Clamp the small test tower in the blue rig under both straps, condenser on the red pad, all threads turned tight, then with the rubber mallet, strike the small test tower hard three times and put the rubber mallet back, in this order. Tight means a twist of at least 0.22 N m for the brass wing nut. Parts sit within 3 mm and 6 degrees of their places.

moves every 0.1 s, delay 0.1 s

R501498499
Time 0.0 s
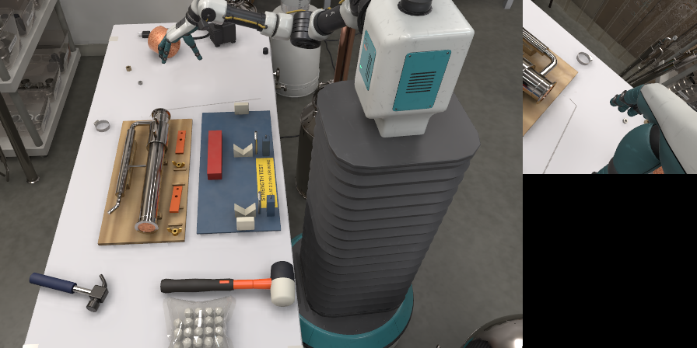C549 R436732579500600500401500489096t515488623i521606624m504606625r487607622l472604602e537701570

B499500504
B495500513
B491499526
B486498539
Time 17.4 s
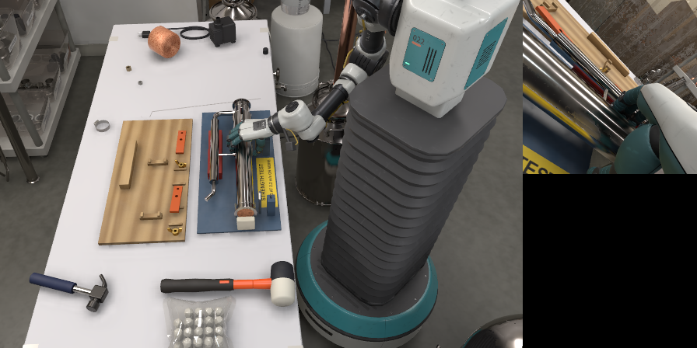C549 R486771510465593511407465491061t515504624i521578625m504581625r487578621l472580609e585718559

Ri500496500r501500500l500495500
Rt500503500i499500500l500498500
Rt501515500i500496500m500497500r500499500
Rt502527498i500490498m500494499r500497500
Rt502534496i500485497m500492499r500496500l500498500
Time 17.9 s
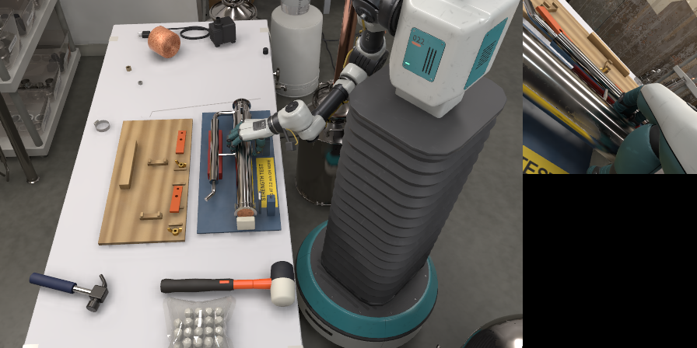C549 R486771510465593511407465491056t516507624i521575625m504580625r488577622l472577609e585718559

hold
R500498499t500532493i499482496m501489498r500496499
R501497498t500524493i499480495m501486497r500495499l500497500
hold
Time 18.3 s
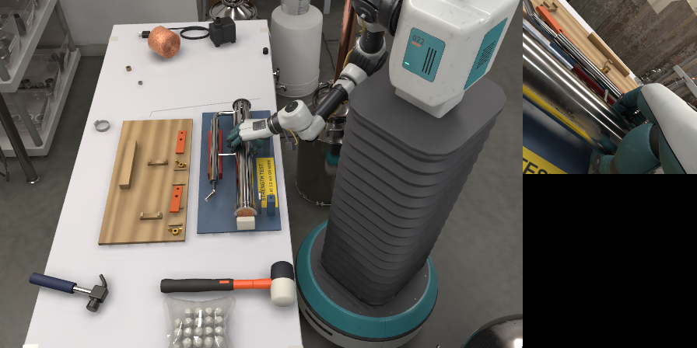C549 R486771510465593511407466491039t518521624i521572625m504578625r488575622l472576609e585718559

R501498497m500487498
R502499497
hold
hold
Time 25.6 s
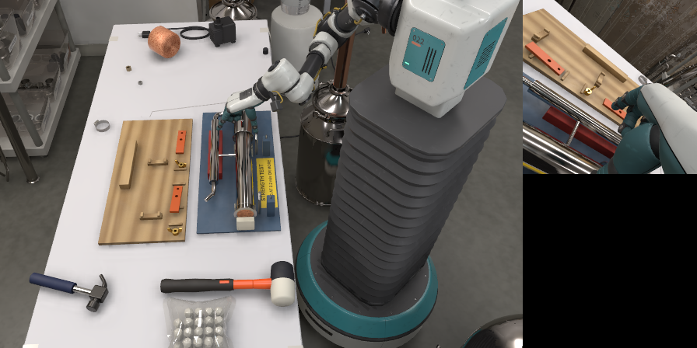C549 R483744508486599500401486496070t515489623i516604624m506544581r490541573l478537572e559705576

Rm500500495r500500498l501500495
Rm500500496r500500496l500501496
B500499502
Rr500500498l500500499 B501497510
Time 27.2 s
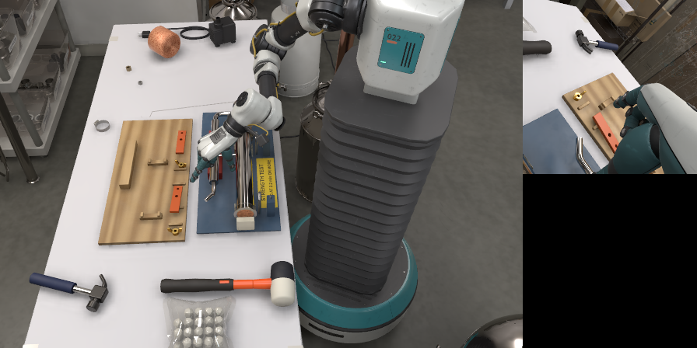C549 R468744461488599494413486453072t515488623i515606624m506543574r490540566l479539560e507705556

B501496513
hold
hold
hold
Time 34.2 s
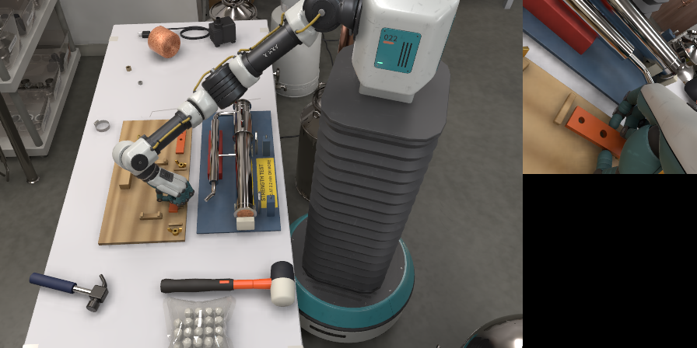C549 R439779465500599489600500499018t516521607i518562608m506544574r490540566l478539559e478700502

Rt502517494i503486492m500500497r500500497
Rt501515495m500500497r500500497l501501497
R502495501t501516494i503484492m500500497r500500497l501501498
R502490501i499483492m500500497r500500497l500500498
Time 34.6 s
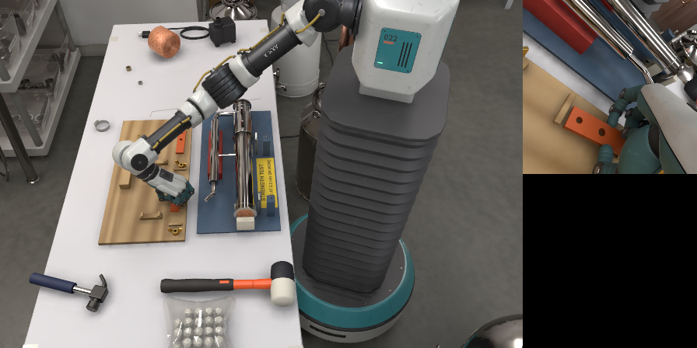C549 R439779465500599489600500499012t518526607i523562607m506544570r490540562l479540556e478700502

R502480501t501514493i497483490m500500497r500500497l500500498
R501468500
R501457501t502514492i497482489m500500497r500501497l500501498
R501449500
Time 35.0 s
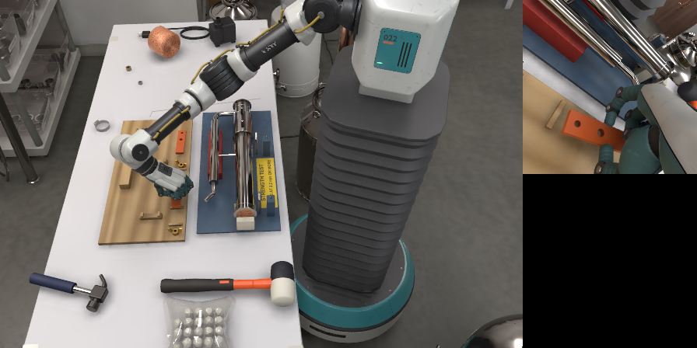C549 R439771465500599489600500499011t516527608i525562609m506544567r490540559l479540554e476699509

R502444500t503513492i497483489m500500497l500501498
R502441500
R502453500500500499500m500501498r500501499l500501499
R501473500
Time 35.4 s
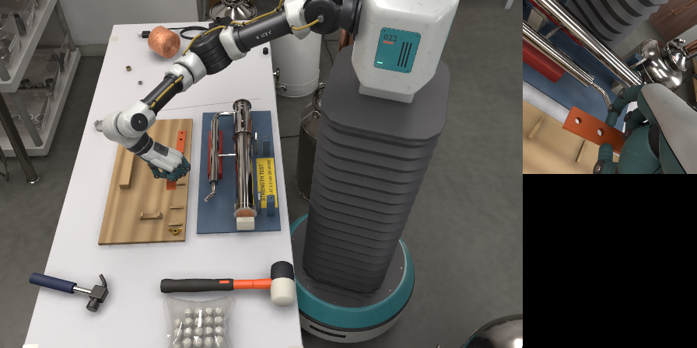C549 R439750465499599490600501500011t518528608i523563609m506544564r490541557l478541552e469686521

hold
Rr499502499
R501498500
R501497500
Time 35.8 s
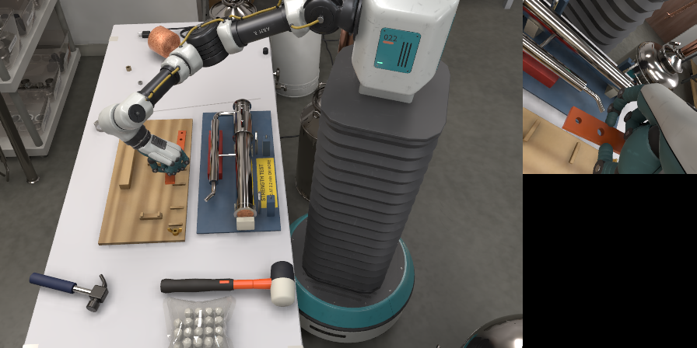C549 R439746465500599490600500500011t518528608i523563609m506545563r490543556l478542551e467681523

R501492500e501496498
R501484500e501489498
R501475501e501481499
R502472501t503513493i498482488e501478499
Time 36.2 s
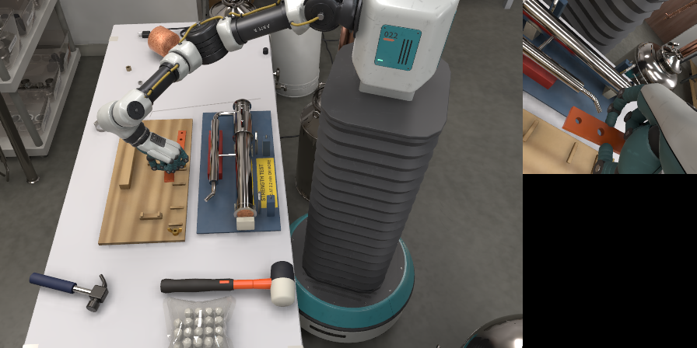C549 R439743465500599489600500500011t518528608i523563609m506545563r490543556l478542551e467679523

R502473501e502479498
R502479500e503484496
R501489500e503492495
hold
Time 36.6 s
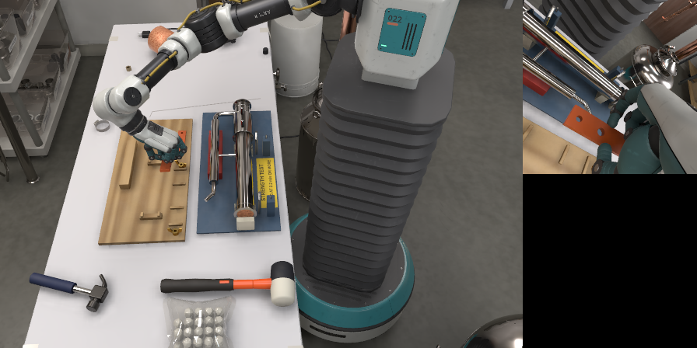C549 R439733465500599489600500500012t519527608i520563609m506545563r490543556l478542551e468669522

hold
hold
hold
hold
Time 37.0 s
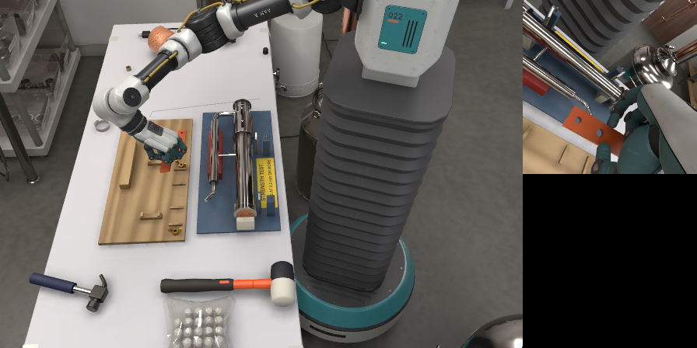C549 R439734465500599489600500500012t520527608i520563609m506545563r490543556l478542551e468670522

B500499497
R502497500 B502495484
B504489466
B506484452
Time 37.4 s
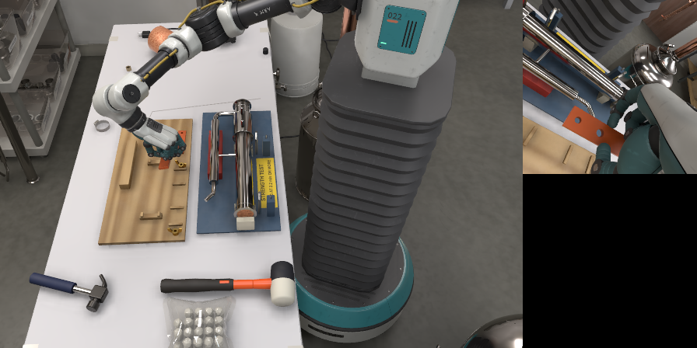C549 R437734469500599490600500497012t520527608i520563609m506545563r490543556l478542551e467670524

B506483449
B506485457
B503491473
hold
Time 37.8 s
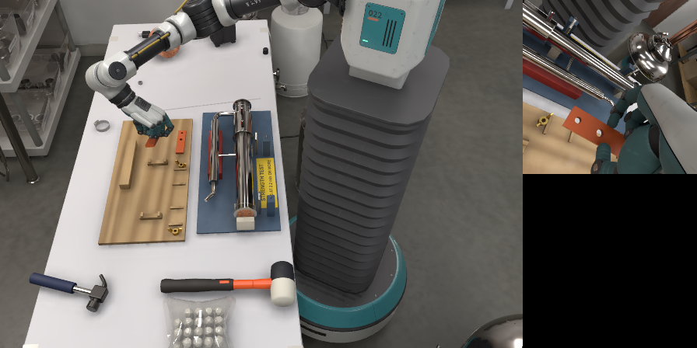C549 R426734490499599489599499483012t520527608i520563609m506545563r490543556l478542551e465670540

hold
hold
hold
hold
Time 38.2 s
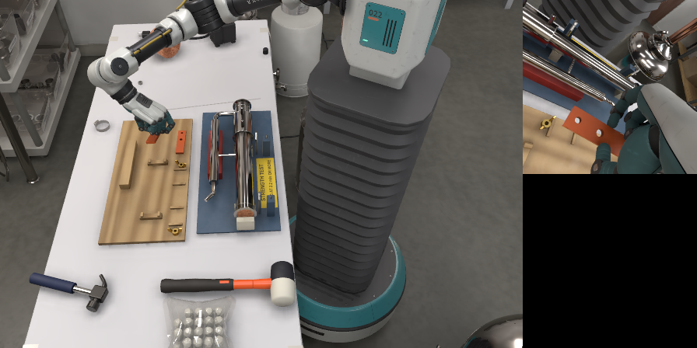C549 R428733490498599490599500483012t520527608i520563609m506545563r490543556l478542551e465669542

hold
hold
hold
hold
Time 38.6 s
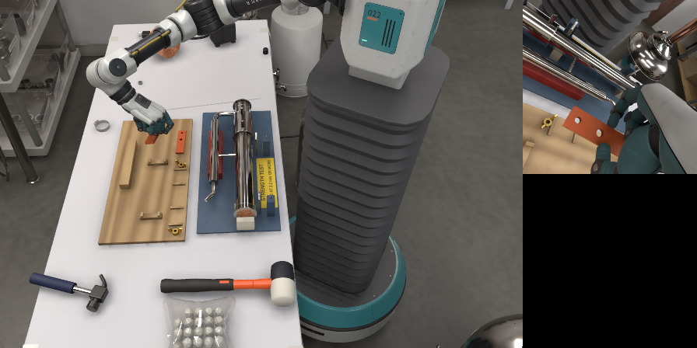C549 R427734490499599490598500483012t520527608i520563609m506545563r490543556l478542551e465670542

R523502489500506500500
R545507478501513500500
R560510471501518499500
R561509471501520498500
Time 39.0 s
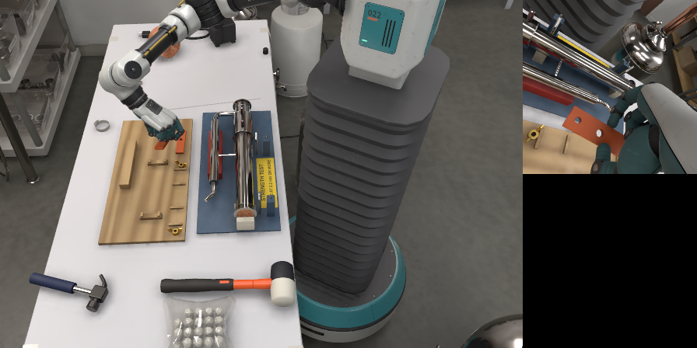C549 R440737484497600491595500469012t520527608i520562609m506545563r490543556l478542551e466665549

R560509470501524498500t500514492
R559509470501527498500
R558510470501530498500
R556510471501531498500
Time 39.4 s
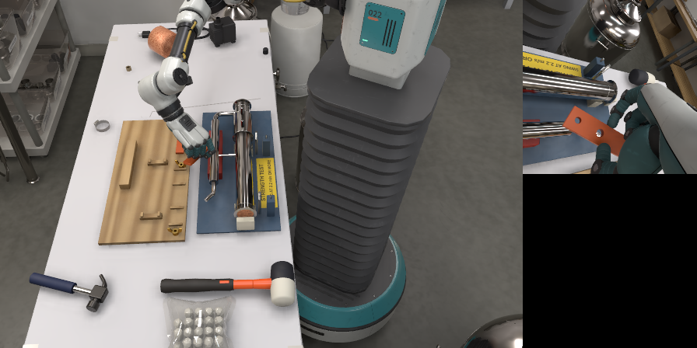C549 R460741474497600494582499443012t520527608i520562609m506545563r490543556l478542551e467660554

R551508474501530498500
R545506477500528498500
R539506479500526499500
R534506481501524499500
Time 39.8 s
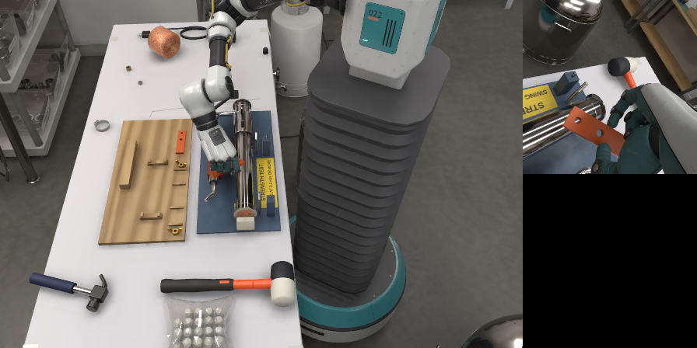C549 R479744465498600497554498416012t520527608i520562609m506545563r490543556l478542551e479676560

R531506482501524499500
R529508483501523499500
R527512484501523499500
R526516485502522499500
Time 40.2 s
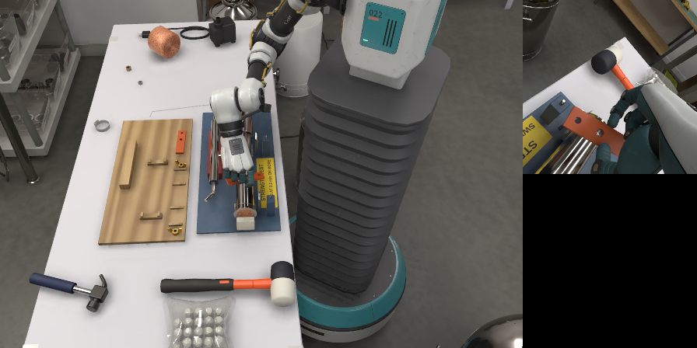C549 R490748458499600498525499403012t520527608i520562609m506545563r490543556l478542551e508701557

R523516488502519499500
R515510492501512500500
hold
Rt499514491
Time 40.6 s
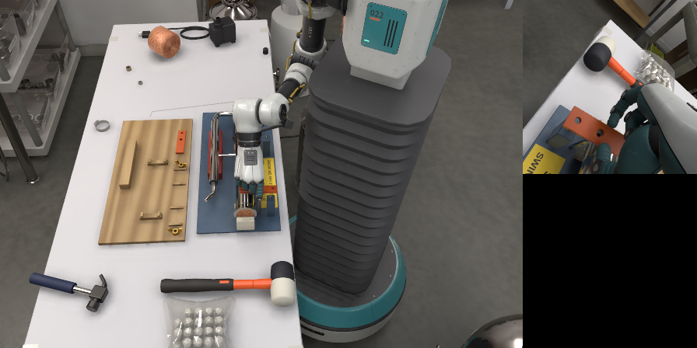C549 R498753454500600500503500400012t520527608i520562609m506545563r490543556l478542551e537712545

hold
hold
hold
R501499498
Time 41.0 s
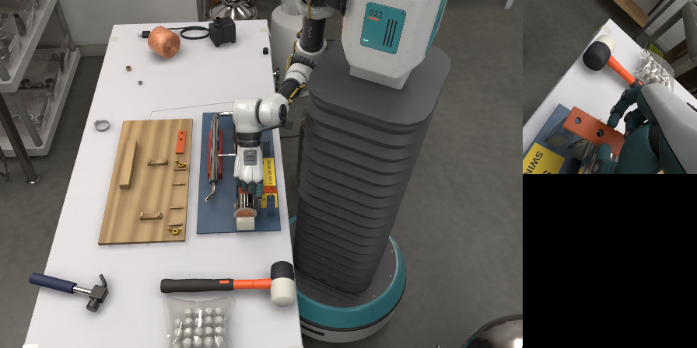C549 R497753455499600500504500400012t520527608i520563609m506545563r490543556l478542551e538712544

R501499497
hold
hold
hold
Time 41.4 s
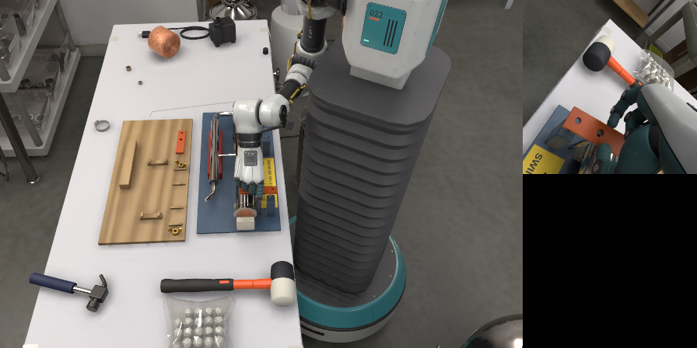C549 R497753454499600500504500400012t520527608i520563609m506545563r490543556l478542551e538712544

R498501498501500493500
R496502497502499488500
R495504498502499490500
R497504499
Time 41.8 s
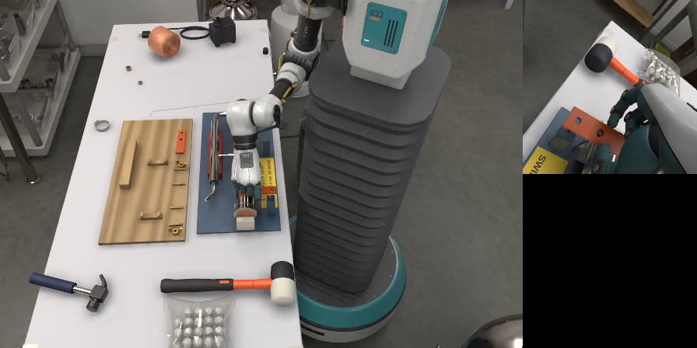C549 R497754454509600501504501400012t520527608i520563609m506545563r490543556l478542551e531712545

R501506499
R502507499t499514492i501483490
R502509499
R500509498
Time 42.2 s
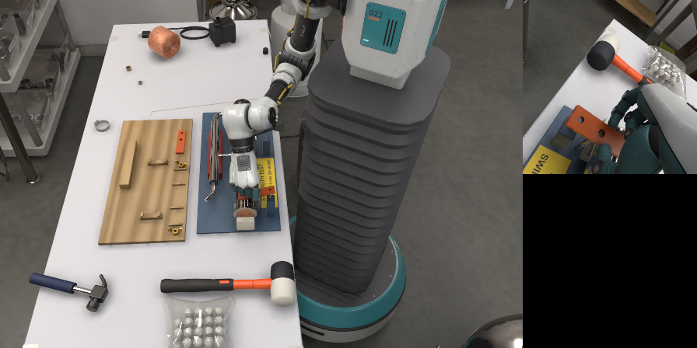C549 R497757454511599502505502400012t519526608i518562609m506545563r490543556l478542551e528711545

R500510498
R500513498
R500516498
R500518498
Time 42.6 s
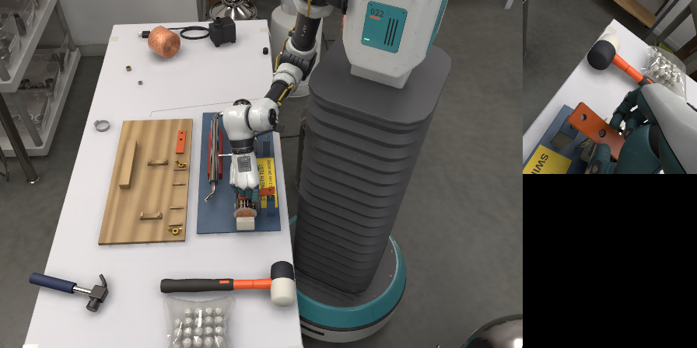C549 R497758454510599501505501400013t520525608i518562606m506545563r490543556l478542551e529712545

R500518499
hold
Ri502484495
hold
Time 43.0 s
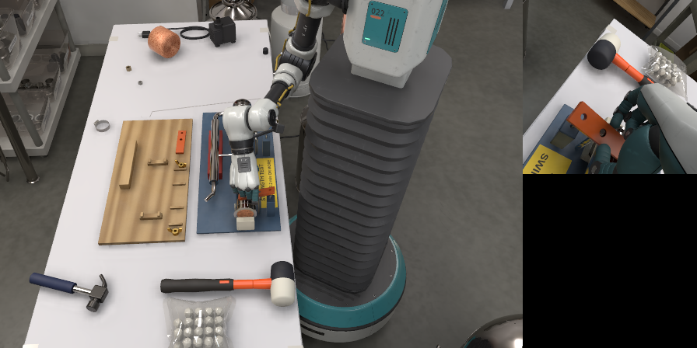C549 R496759454510599501505501400014t521525606i518562605m506545563r490543556l478542551e528712544

hold
R501507498
R501499498
R501490498
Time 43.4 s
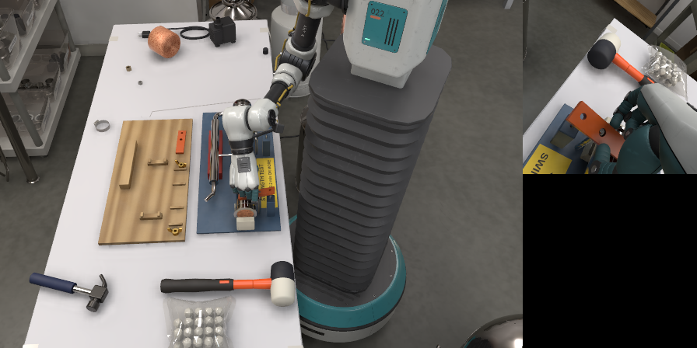C549 R496758454511599502505501400014t521525607i518562607m506545563r490543556l478542551e528712544

R501484498
R501485499t498516491i503485490
hold
hold
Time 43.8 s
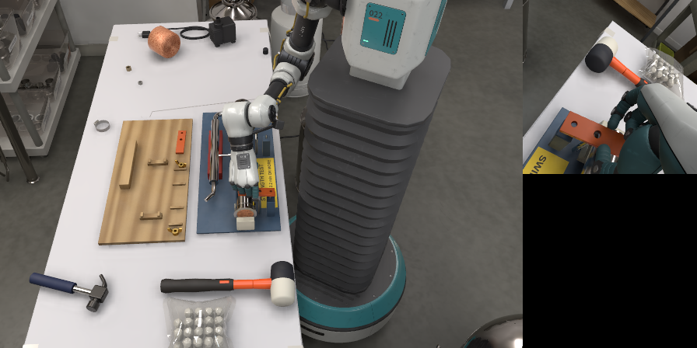C549 R496754454511599502505501400012t519526608i521561609m506545563r490543556l478542551e527711545

hold
Rt501515491i498484489
hold
Rt501516491i500483491
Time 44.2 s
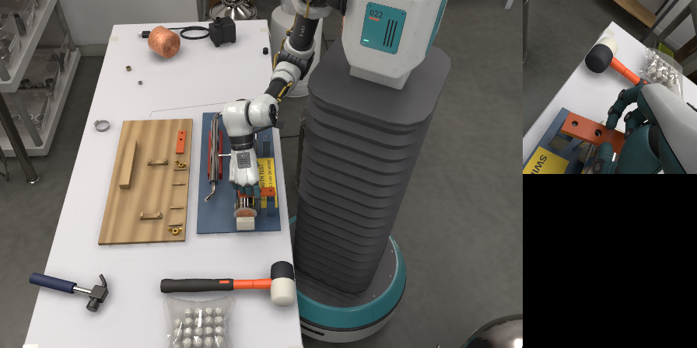C549 R496754454511599502504501400000t519535604i521551602m506545563r490543556l478542551e527711546

R500500499t500508498i501493500
Rt499497505i499503507m500499511r500497510l501497508
Rt499499504i499502505
R500499499t499501502l501498507
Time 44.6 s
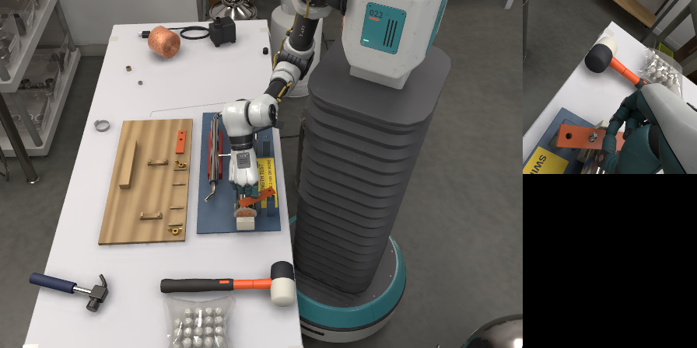C549 R496754454511599502504501400000t518537605i520550606m506543568r490541561l478540555e527711546

Rt500504501m500500503r500500503
Rt500505500
Rt499490500i498514500
Rt498479500i497522500
